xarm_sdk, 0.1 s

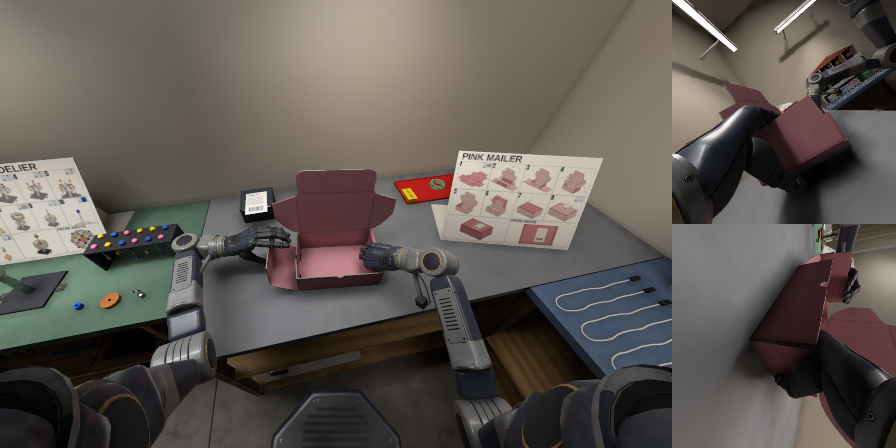R 520 -118 824, 68 2 -74, -4 100 -1, 4, tips 14 38 123, 20 56 125, 4 57 124, -12 58 121, -27 57 109. L 495 175 883, 8 -79 -61, -6 60 -80, 96, tips 16 8 124, 21 -106 124, 4 -106 125, -13 -107 122, -28 -104 102. Base. Head 0 47. Camera 112 1 1423, 68 0 -73, 0 -100 0
right.set_servo_cartesian([519.6, -118.0, 823.6, -179.3, 42.5, -177.4])
right.set_gripper_position(34)
right.move_thumb(13.8, 37.8, 123.4)
right.move_index(20.0, 56.1, 124.7)
right.move_middle(4.2, 57.2, 124.0)
right.move_ring(-12.2, 57.6, 120.9)
right.move_little(-27.5, 56.9, 108.6)
left.set_servo_cartesian([494.9, 175.4, 882.8, -127.3, 0.1, -174.5])
left.set_gripper_position(850)
left.move_thumb(15.7, 8.4, 123.6)
left.move_index(21.2, -105.6, 124.3)
left.move_middle(4.4, -106.3, 125.3)
left.move_ring(-13.1, -107.2, 121.9)
left.move_little(-27.9, -104.2, 102.3)
base.move(0.0, 0.0, 0.0)
head.move(0.0, 47.0)

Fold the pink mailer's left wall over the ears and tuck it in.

right.set_servo_cartesian([520.0, -118.1, 817.4, -179.9, 44.0, -177.3])
right.set_gripper_position(0)
right.move_thumb(18.8, 67.9, 107.9)
right.move_index(20.1, 39.5, 117.4)
right.move_middle(4.4, 51.6, 121.6)
right.move_ring(-11.8, 55.6, 120.1)
right.move_little(-27.4, 56.8, 108.9)
left.set_servo_cartesian([496.8, 161.1, 877.0, -127.7, 0.1, -174.5])
left.move_thumb(14.7, 12.4, 122.6)
left.move_index(21.2, -105.8, 124.2)
left.move_middle(4.5, -106.5, 125.3)
left.move_ring(-13.0, -107.2, 122.0)
left.move_little(-28.4, -103.8, 102.7)
base.move(0.2, 0.1, 0.0)
head.move(-0.1, 47.0)
